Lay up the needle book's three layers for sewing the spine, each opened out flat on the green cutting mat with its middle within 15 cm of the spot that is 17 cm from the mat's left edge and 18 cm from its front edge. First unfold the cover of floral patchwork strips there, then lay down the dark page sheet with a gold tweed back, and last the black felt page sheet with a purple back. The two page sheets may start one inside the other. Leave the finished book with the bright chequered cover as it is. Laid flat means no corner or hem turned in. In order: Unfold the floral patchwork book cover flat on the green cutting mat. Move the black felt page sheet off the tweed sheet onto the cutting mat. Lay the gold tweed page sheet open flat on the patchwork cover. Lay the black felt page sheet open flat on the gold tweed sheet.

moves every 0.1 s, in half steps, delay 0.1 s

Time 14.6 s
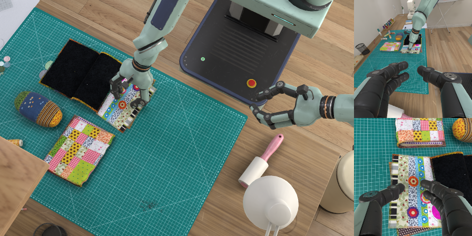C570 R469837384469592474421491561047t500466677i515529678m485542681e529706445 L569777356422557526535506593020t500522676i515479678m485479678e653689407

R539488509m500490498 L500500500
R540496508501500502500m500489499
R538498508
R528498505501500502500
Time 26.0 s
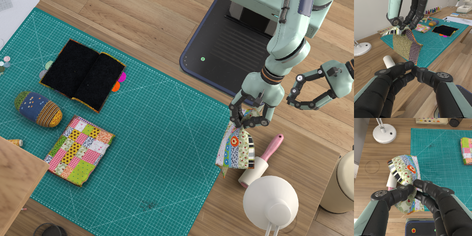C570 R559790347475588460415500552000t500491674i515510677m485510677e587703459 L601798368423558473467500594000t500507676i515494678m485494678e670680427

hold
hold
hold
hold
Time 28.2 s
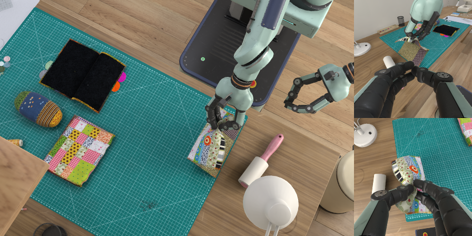C570 R543811352480589459427515567000t500491674i515509677m485510677e578704454 L598801364423558474468500595000t500507676i515494678m485494678e668682422

R445536531491496484500t500520489i500483492m500482492 L431550446502508493500
R445534531491496484500t500523487i500481491m500480490 L425550461502508496500
R449532527493496485500 L428546477500508497500
R455528524494494487500 L434540487499506498500
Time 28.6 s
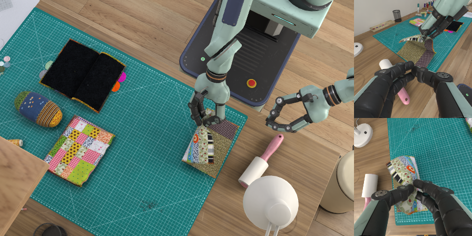C570 R532819358491588453427527563000t500492674i515509677m485509677e554696453 L584811353424562480475499597000t500507676i515494678m485494678e659691406

R461526522494494487500t500521489i500483492m500482492 L435538494499506498500
R461526522494496487500t500522488i500482491m500481491 L433540498500508497500
R461526519494496490500t500523487i500481491m500480490 L429542499500508497500
R463526518494496490500 L429540499499508498500
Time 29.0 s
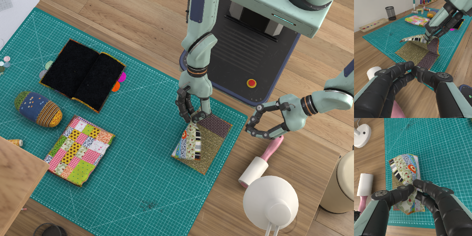C570 R524825363500586449428536560000t500492674i515509677m485509677e527696454 L570820352424563485480500598000t500507676i515494678m485494678e650698396

R467526520494496490500t500521489i500483492m500481492 L432540500499508498500
R467524517494496490500t500517492i500486494m500485494 L430538501500508497500
R470522514495496491500t500516492i500487494m500486494 L427536504499508498500
R482514510498496494500t500517491i500486494m500485493 L433528504500506500500
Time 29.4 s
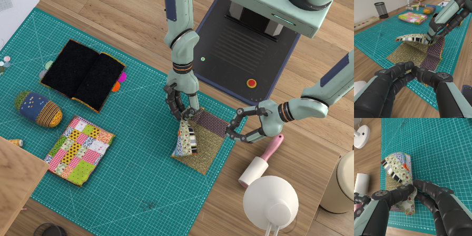C570 R516830366507584446429543556000t500492675i515509677m485509677e505701457 L555828352424564490487500599000t500507676i515494678m485494678e640706389

L443522506500504500500
Rt500511495i500490496m500489496 L451516507
R500500500t500509496i500492497m500491497 L450514508500502500500
L447512508500504500500
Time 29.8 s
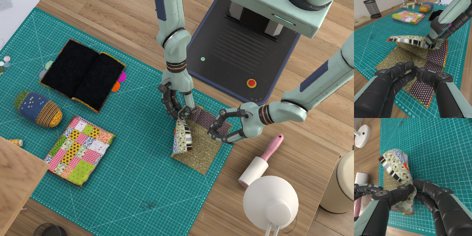C570 R514832368510583445429545554000t500491675i515509677m485510677e498704459 L542834353424564493490500600000t500507676i515494678m485494678e631712386

Rm500491496 L447510508
L448510512500502500500
L449510511500502500500
L452512509
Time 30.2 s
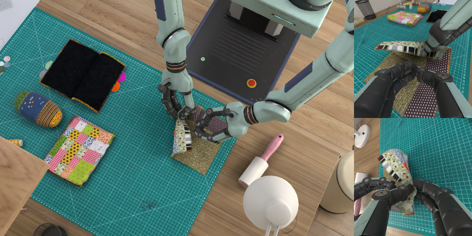C570 R514832368510583445429545554000t500491675i515509677m485510678e498704459 L531836355424564495493500600000t500507676i515494678m485494678e623716385

L461510507497502500500
L475504505t500489495i500509496m500509496
Lt500479489i500516492m500516492
R500500500 Lt500474485i500521489m500521489
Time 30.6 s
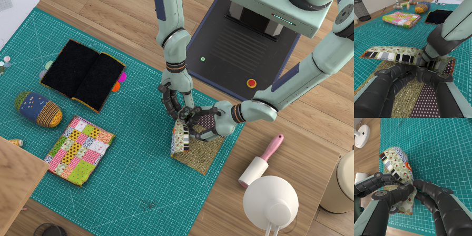C570 R514832368510583445429545554000t500491675i515509677m485510678e498704459 L523838357424565495494501600000t500506675i515495677m485495677e618719385

hold
hold
hold
L496504498
R498500501500502500500 L490508498
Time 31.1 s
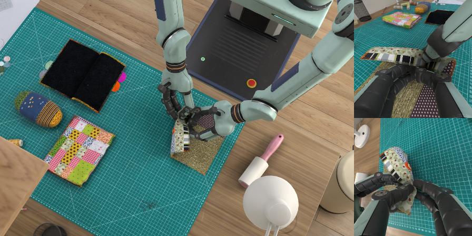C570 R514832368510583445429545554000t500491675i515509677m485510678e498704459 L523838357424564495494501600000t500504674i515496677m485496677e618718385

R485502504500508500500 L492508499
R472502508500514500500
R468504509500516500500
R471504509500516500500
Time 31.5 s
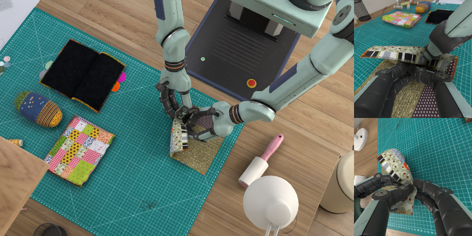C570 R511832368507583444432545558000t500491675i515509677m485510678e498704460 L522839357424564495494501600000t500504674i515496677m485497677e617720385

R482502507t500498499i500503499m500502499
R493498504t500476502i500523501m500522501
Rt500466502i500531501m500534501
R498498501t500468502i500528502m500532501
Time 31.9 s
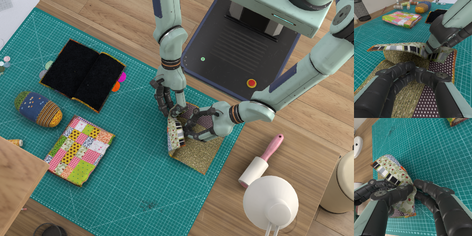C570 R507833370504583444436545563005t500486675i515513677m485514677e498703460 L522839357424564495494501600000t500504674i515496677m485497677e617720385

R498496501t500478500i500522500m500521500
R494496500
R477492501501496504500
R459488501504492507500
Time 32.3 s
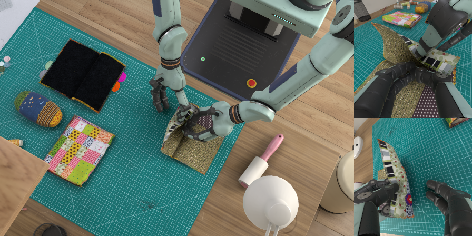C570 R507832370504583444436545562070t500453677i515545678m485546678e498703461 L522839357424564495494501600000t500503674i515496677m485497677e617720385

R447484502506488510500
R446484504507488512500
R445482507510488515500
R444478511511490517500
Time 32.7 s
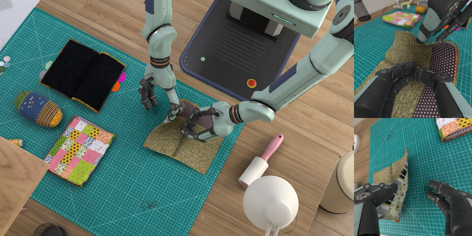C570 R497829371502585447429538559073t500451677i515547678m485547678e499700462 L522839357424564495494501600000t500503674i515496677m485497677e617720385

R443472516515492521500
R441468520519492526500
R447466524522494529500
R450468524522496529500
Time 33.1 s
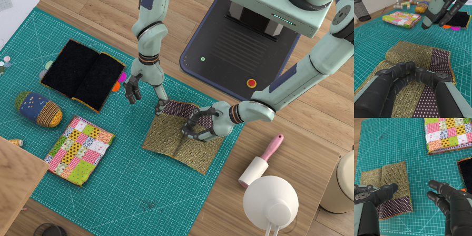C570 R484824374493589456420521556074t500451677i515547678m485547678e511696461 L522839357424564495494501600000t500503674i515496677m485497677e617720385

R461474519518496524500
R473482512511498517500
R487492506508500509500
hold
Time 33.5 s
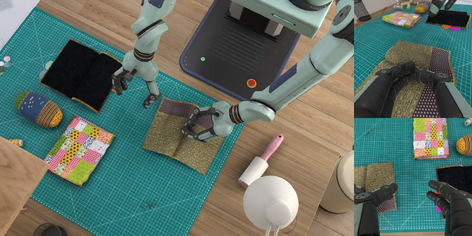C570 R476818379480592466417502555074t500451677i515547678m485547678e524694457 L522839357424564495494501600000t500503674i515496677m485497677e617720385

hold
hold
R483500511 L510482502
R464500522500498500500 L521462506
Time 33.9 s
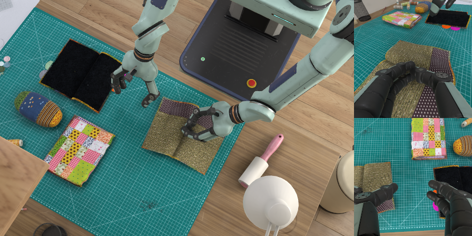C570 R475818379478592468417500555074t500451677i515547678m485547678e526694456 L522839357424564495494501600000t500503674i515496677m485497677e617720385

R440500537 L530446508
R425500545500496500500 L537444510t500478487i500518491m500518491
R418500548 L550448510501496502500t500500501i500496502m500496502
R415498551499496498500 L566452510501494502500t500547511i500463509m500463509
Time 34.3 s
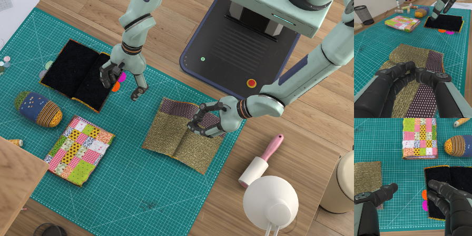C570 R464818386478592468416499554074t500451677i515547678m485547678e517693461 L528829358424564495494501600000t500503674i515496677m485497677e623711388

R413498552499496498500 L581456510500492503500t500582504i500419503m500418503
R412500553500496500500 L594460510500490503500t500580499i500425500m500425500
R413500552500496500500 L600464510501488504500i500448493m500448493
R413498552 L601464512500488506500t500520494i500478493m500478493
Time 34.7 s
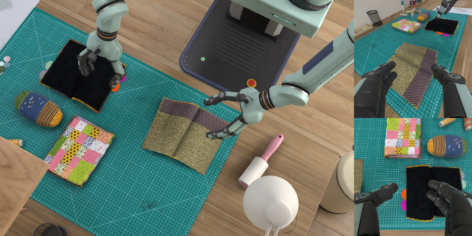C570 R446818397480592467414500552074t500451677i515547678m485547678e502693469 L544820360423563490487501599118t500573683i515432685m485432685e635700395

R412498553500496500500 L601462512500488506500t500507497
R413500552 L601462512500488506500
R421500548500498500500 L600462510500488503500
R431498542498498501500 L600464510500490503500
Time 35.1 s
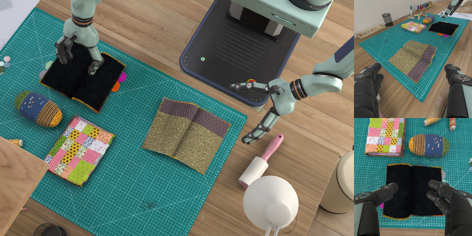C570 R428818408480592467413499549074t500451677i515547678m485547678e489696478 L565812362422560482478501597152t500592677i515410678m485410678e650692404

R449498530497498500500 L600462510501490504500
R467500520 L600464510501488504500
R485500510500498500500 L593466511500488506500
L583470509498490504500
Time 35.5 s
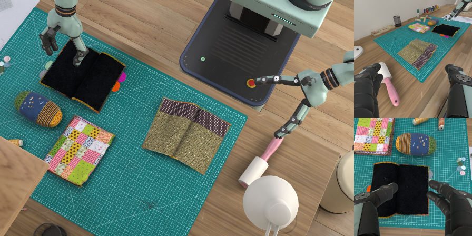C570 R416818415481592466412500548074t500451677i515547678m485547678e482698483 L586804364423558475469500595152t500592676i515410678m485410678e663684416

R500500500 L561478504500494503500
L538486502
L517494501
L506498500500500500500
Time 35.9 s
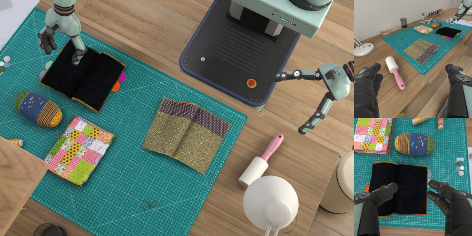C570 R416818415481592466412500548074t500451677i515547678m485547678e482698484 L600799365423556470464500593152t500592676i515410678m485410678e669681425

hold
hold
hold
R499522498503500503500
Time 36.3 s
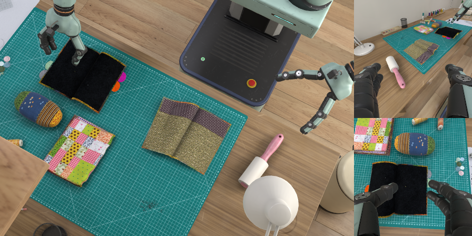C570 R416818415481592466412500548074t500451677i515547678m485547678e482698484 L601798365423556470464500593152t500592676i515410678m485410678e669681425

R497544497502500506500
R498560494504500507500
R496560495504500507500
R497550497
